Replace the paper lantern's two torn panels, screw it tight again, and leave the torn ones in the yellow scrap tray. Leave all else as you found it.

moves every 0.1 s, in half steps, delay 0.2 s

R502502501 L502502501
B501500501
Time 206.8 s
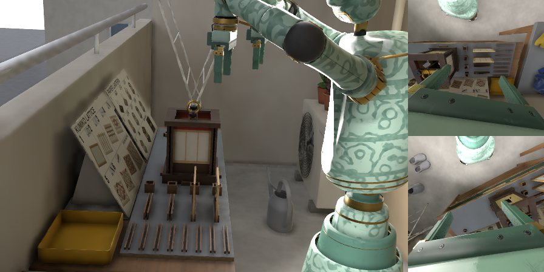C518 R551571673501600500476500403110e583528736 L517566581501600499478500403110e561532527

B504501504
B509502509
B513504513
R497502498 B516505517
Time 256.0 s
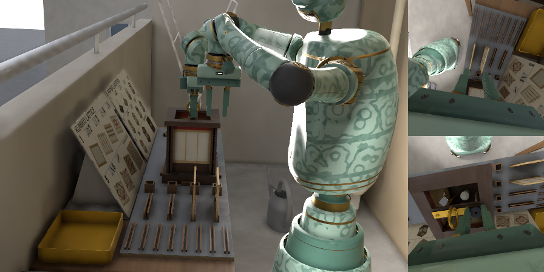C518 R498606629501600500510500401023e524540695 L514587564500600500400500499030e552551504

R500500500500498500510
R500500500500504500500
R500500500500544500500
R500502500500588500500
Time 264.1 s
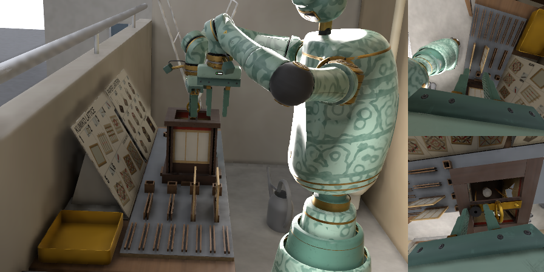C518 R498605629500600500499500600033e522549696 L514587564500600500400500499030e552551504

R503502499500610500500
R503502499500610500500
R502502501498610499500
R502502501498612499500
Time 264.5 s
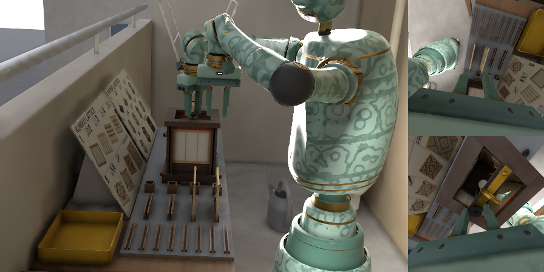C518 R498605629500600500574500568033e522553696 L514587563500600500400500499030e552552504

R502502501501612498500
R500502500501610498500
R500502500500602500488
R502502501500566500500
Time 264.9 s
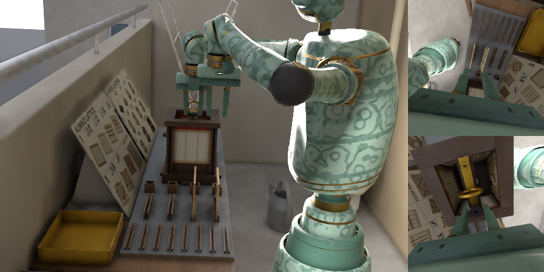C518 R498605629500600500600500501033e521558696 L514587564500600500400500499030e552552504

R502502501500518500500
R500502500500460500500
R500502500500412500495e500486500
R500502500499392502500
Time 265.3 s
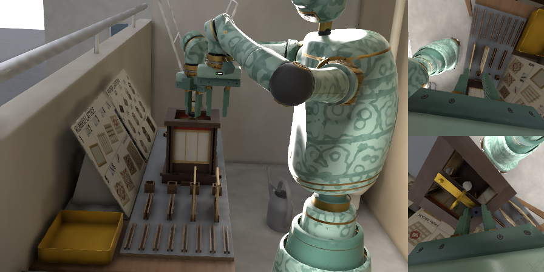C518 R498605629501600500584500445025e521560696 L514587563500600500400500499030e552552504

R500502500501388503500
R500502500502388501500
R503502499502390501500
R503502499500388500500
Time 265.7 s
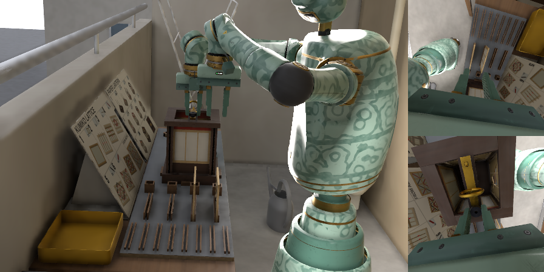C518 R498605629500600500599500515025e521557696 L514587564500600500400500499030e552552504

R502502501500388500500
R502502501500390500500
R502502501500390500500
R500502500502388501500
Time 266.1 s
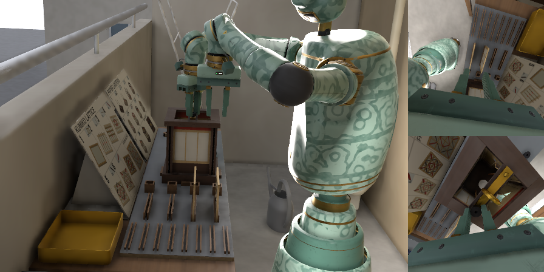C518 R498605629500600500555500583024e522551696 L514587563500600500400500499030e552552504

R500500500501388503500
R500500500499390502500
R500500500500390500500
R500500500500388500500e501494498
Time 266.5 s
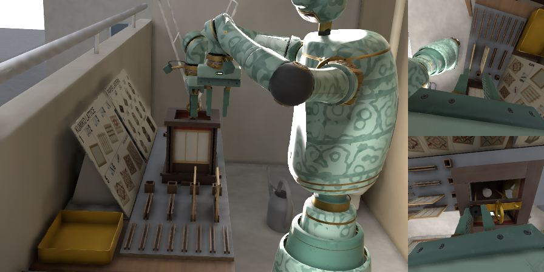C518 R498605629500600500475500597023e522547696 L514587564500600500400500499030e552552504

R500500500500388500500
R500500500499390502500
R500500500499388502500
R500500500502388501500
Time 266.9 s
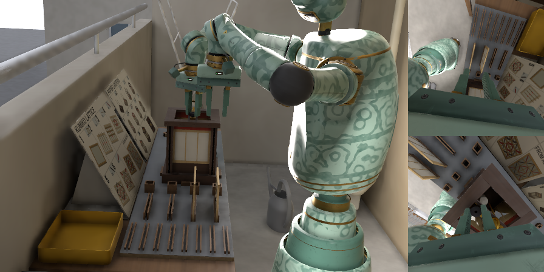C518 R498605629500600500412500547023e523545696 L514587564500600500400500499030e552552504

R501500498502390501500
R501500498499390502500
R503500499500388500500
R503500499500388500500
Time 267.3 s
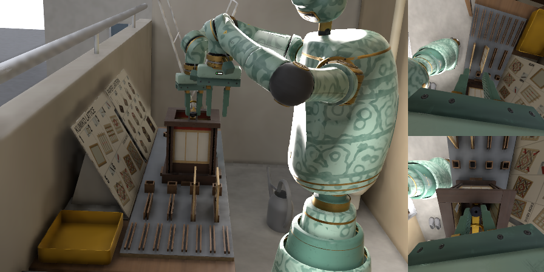C518 R498605629500600500406500466023e524542695 L514587564500600500400500499030e552552504

R503500499500388500500
R503500499500390500500
R503500499500396500500
R503500499500434500500
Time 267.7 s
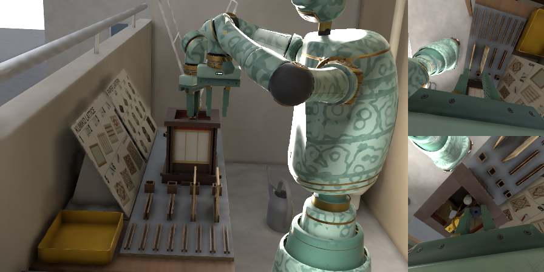C518 R498605629500600500453500412023e524540695 L514587564500600500400500499030e552552504

hold
hold
hold
R502500501500498500510
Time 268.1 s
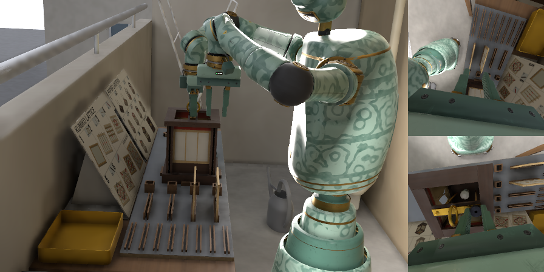C518 R498605629501600500511500401023e524539694 L514587564500600500400500499030e552552504

R502500501500504500500
R502502501500544500500
R500502500500588500500
R500502500500608500500
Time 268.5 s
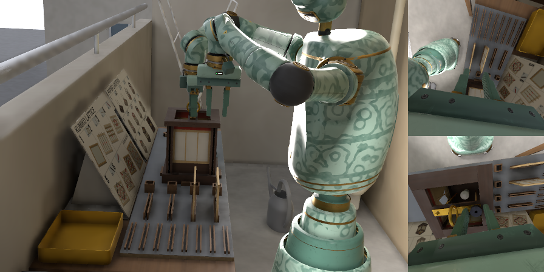C518 R498605629501600500506500400033e524539694 L514587563500600500400500499030e552552504

R500502500500610500500
R502504501499610502500e495516504
R502502501499612502500
R502502501500612500500
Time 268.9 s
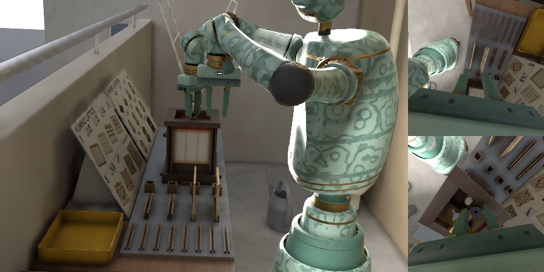C518 R498605629500600500433500425033e524540695 L514587563500600500400500499030e552552504

R500502500498612499500
R501502498498612499500
R500500500500610500500
R502502501500610500500
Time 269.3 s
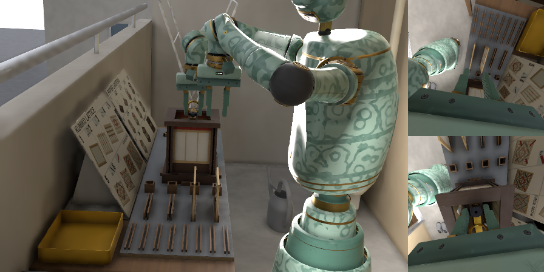C518 R498605629500600499400500500033e523543696 L514587563500600500400500499030e552552504

R502502501500610500500
R502502501500610500500
R502502501500612500500
R500502500500612500500
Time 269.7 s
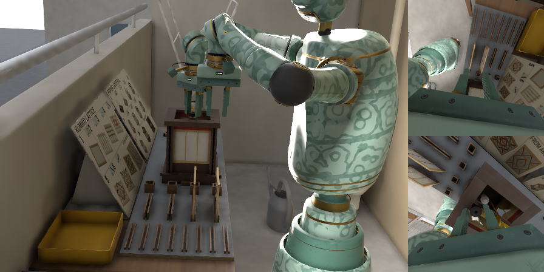C518 R498605629500600500433500574033e523545696 L514587563500600500400500499030e552552504

R500502500500610500500
R503502499500610500500e496524500
R503502499500612500500
R502502501500612500500
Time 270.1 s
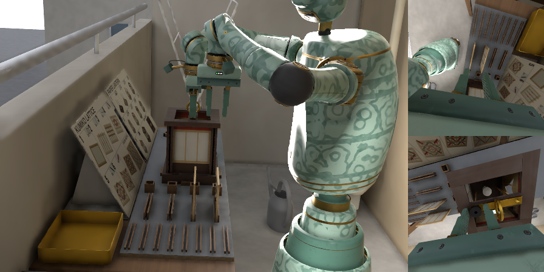C518 R498605629500600500509500600033e522548696 L514587563500600500400500499030e552552504

R502502501500610500500
R502502501500610500500
R500502500498612499500
R500502500500610500500
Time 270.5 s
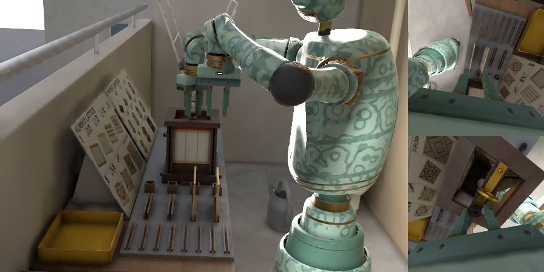C518 R498605629500600500580500560033e522553696 L514587563500600500400500499030e552552504

R502502501500610500500
R503500499500612500500
R502502501498604499488
R500502500498566499500
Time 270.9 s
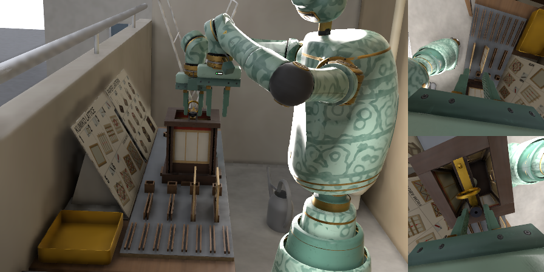C518 R498605629500600500598500481033e521557696 L514587563500600500400500499030e552552504

R502502501501518498500
R500502500502460501500
R500502500500412500496
R500502500500392500500
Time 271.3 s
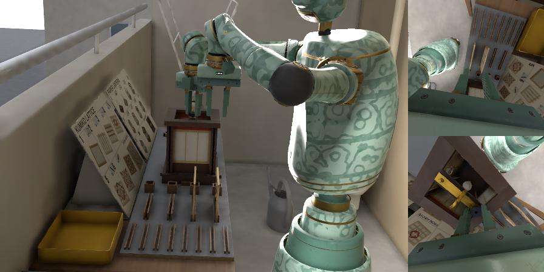C518 R498605629501600500586500449024e521560696 L514587563500600500400500499030e552552504

R502502501500390500500
R502502501501388503500
R502502501501388503500
R502502501502388501500
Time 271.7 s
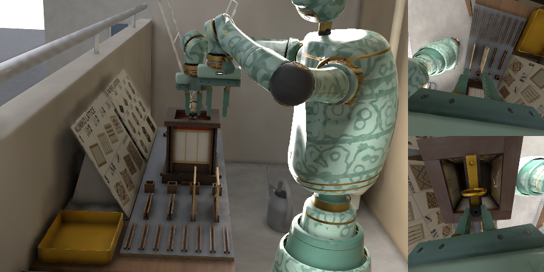C518 R498605629501600500597499525024e521555696 L514587563500600500400500499030e552552504

R502502501500388500500e501486498
R502502501500388500500
R502502501502390501500
R502502501502390501500
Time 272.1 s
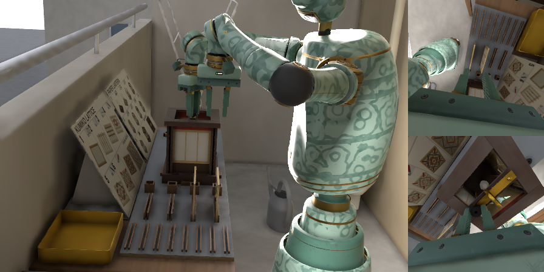C518 R498605629500600500546500589024e522551696 L514587563500600500400500499030e552552504

R502502501500388500500
R502502501500388500500
R502502501502388501500
R502502501502390501500
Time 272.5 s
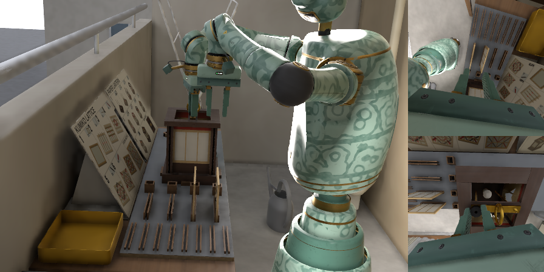C518 R498605629500600500465500594024e522547696 L514587563500600500400500499030e552552504

R502502501500390500500
R502502501500390500500
R502502501500388500500
R502502501500388500500
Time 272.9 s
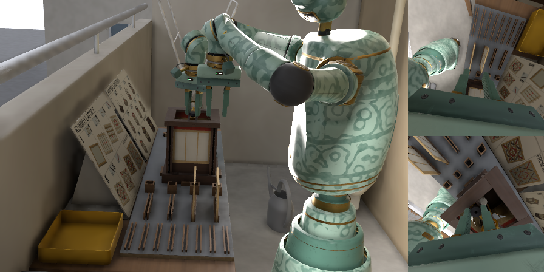C518 R498605628500600500407500537024e523544696 L514587563500600500400500499030e552552504

R502502501502388501500
R502502501502388501500
R502502501500390500500
R502502501500390500500
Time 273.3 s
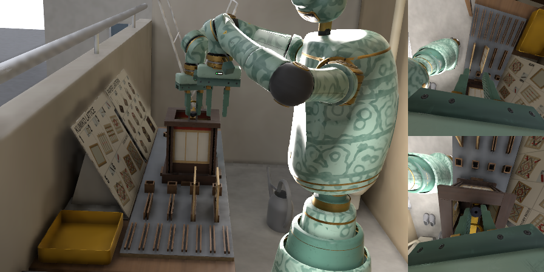C518 R498605629500600500410500456024e524541695 L514587563500600500400500499030e552552504

R500502500500388500500
R500502500500388500500
R500502500500398500500
R500502500500436500500
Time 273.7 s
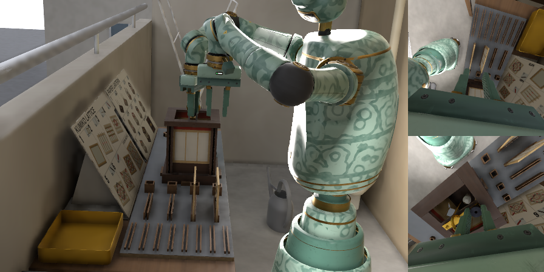C518 R498605629501600500473500404024e524539695 L514587564500600500400500499030e552552504

hold
R500502500500496500500
hold
hold
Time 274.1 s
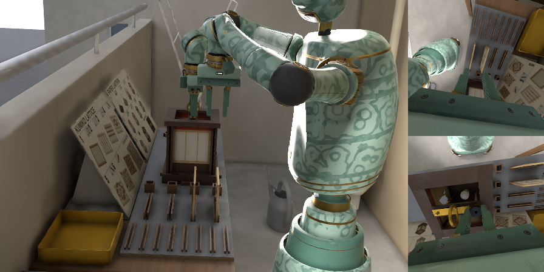C518 R498605629501600500511500401024e525538694 L514587564500600500400500499030e552552504

R500502500499498502510
R500502500499504502500e500504504
R502502501500544500500e498508503
R502502501500588500500
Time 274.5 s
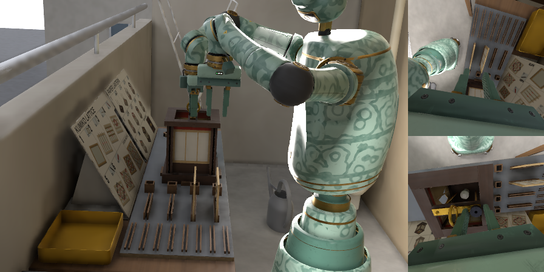C518 R498605629500600499512499401034e525538694 L514587563500600500400500499030e552552504

R500502500500608500500
R500500500500610500500
R503502499498612499500
R503502499498612499500
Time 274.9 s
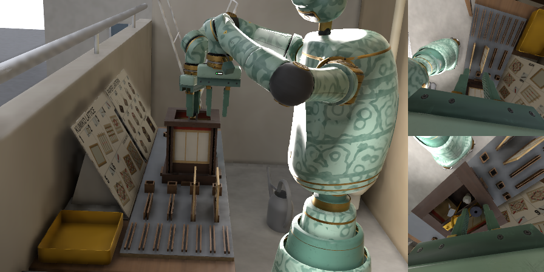C518 R498605629500600500450500413034e524540695 L514587563500600500400500499030e552551504

R502502501500612500500
R500500500500610500500
R500502500500610500500
R502502501500610500500
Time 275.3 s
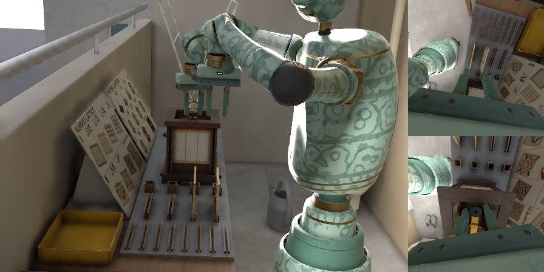C518 R498605629500600500402500479034e524542695 L514587564500600500400500499030e552551504

R502502501500610500500e497516505
R500502500500612500500
R500502500500612500500
R502500501500612500500
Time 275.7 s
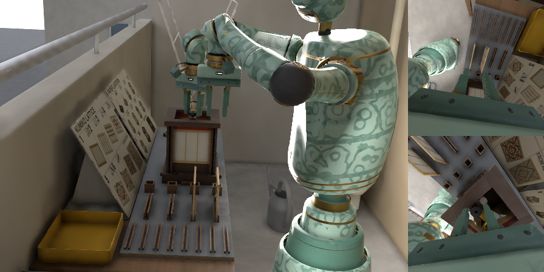C518 R498605629500600500419500558034e523544696 L514587563500600500400500499030e552552504

R502502501500610500500
R502502501500610500500
R502502501500610500500
R502502501500610500500
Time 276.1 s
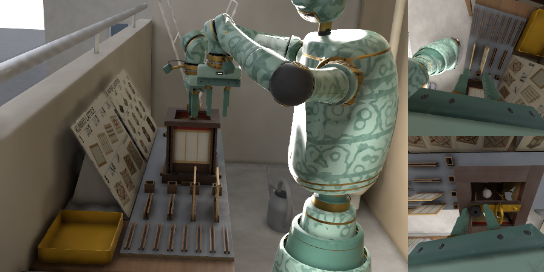C518 R498605629500600500489500599034e522547696 L514587564500600500400500499030e552552504

R503502499500612500500e497522501
R501502498500612500500
R500502500500612500500
R502502501500610500500
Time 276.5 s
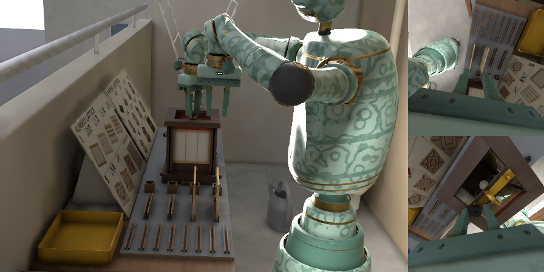C518 R498605629500600500566500575034e522551696 L514587563500600500400500499030e552552504

R502502501500610500500
R502502501500610500500
R503502499498610499500
R501502498498604499487
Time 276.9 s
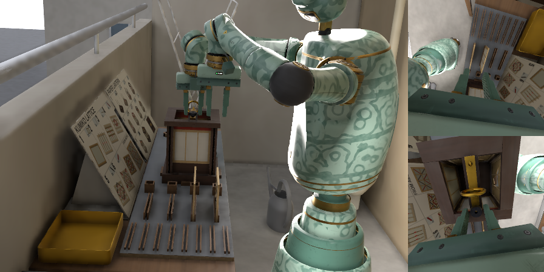C518 R498605629500600500599500512034e521555696 L514587563500600500400500499030e552551504

R500502500501568498500
R502502501500518500500
R502502501500458500500
R502502501500412500495
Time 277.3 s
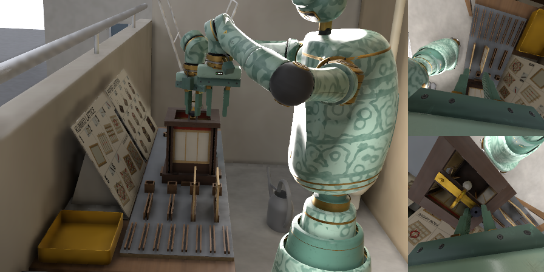C518 R498605628501600500583500444024e521559696 L514587563500600500400500499030e552551504

R500502500502392501500
R500502500502388501500e502482501
R502500501500388500500
R502500501500388500500
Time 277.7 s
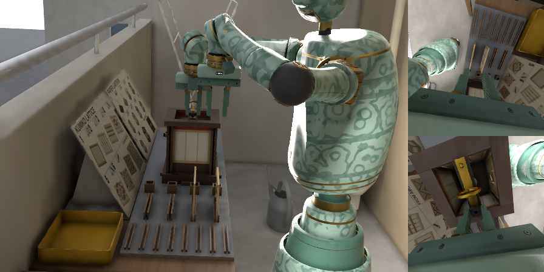C518 R498605629501600500600499504023e521556696 L514587564500600500400500499030e552551504

R502500501499390502500
R502500501499390502500
R502500501501388503500
R502500501501388503500
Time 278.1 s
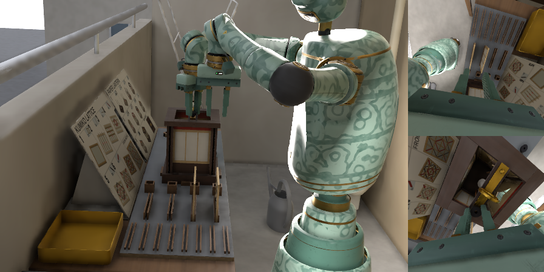C518 R498605629500600500564500577023e522552696 L514587563500600500400500499030e552552504

R502500501502390501500
R502500501502390501500
R502500501500388500500
R502500501500388500500
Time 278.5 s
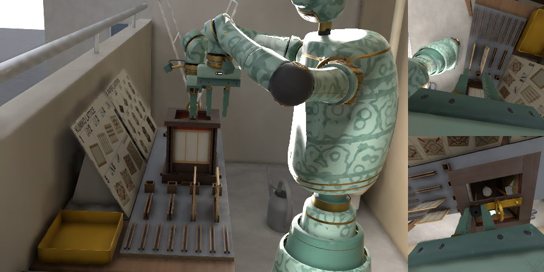C518 R498605629500600500486500599023e522547696 L514587563500600500400500499030e552552504

R502500501502390501500
R502500501502390501500
R502500501500388500500
R502500501500388500500
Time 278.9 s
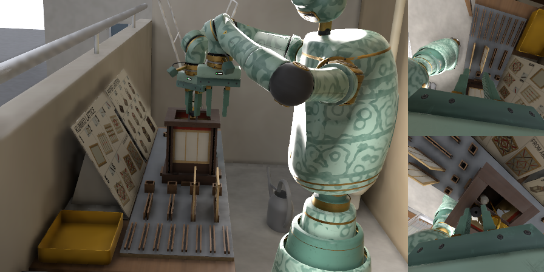C518 R498605628500600500417500556023e523544696 L514587563500600500400500499030e552552504

R502500501502390501500
R502500501500390500500e501494498
R500500500500390500500
R500500500500388500500
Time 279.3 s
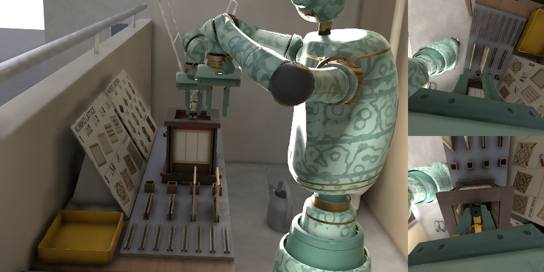C518 R498605629500600500403500476023e524541695 L514587563500600500400500499030e552552504

R502500501500388500500
R502500501500388500500
R500500500500390500500
R500500500502398501500
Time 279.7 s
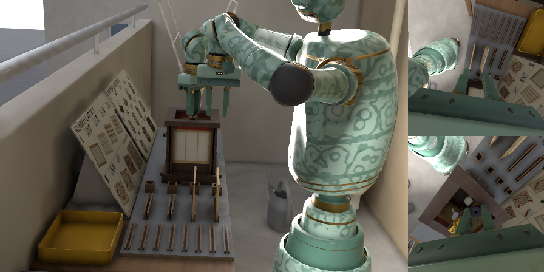C518 R498604629501600500453500412023e524540695 L514587563500600500400500499030e552552504

R502502501501436503500
R502502501500476500500
hold
hold
